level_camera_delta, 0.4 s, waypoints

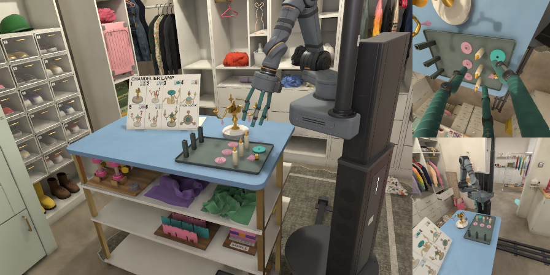R 153 460 1133, -33 94 -9, 86 34 37, 69. Base. Camera 599, -4 41 91, 100 9 0

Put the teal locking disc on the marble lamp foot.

R523570484518455469500 B500500500
